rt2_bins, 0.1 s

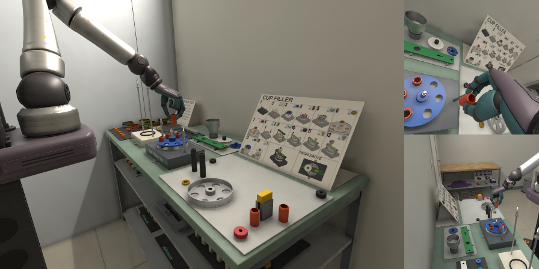R 478 3 209, 0 -1 -100, 83 -56 0, 16, tips 15 29 124, 24 61 125, 6 60 125, -10 43 56, -22 42 51. Base. Camera -37 -737 382, 64 71 -28, 73 -68 -5

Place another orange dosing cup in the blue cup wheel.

0 126 138 114 128 128 128 252 128 128 128 128 128 128 128 128 128 128 128 128 128 128 128 128 128 128
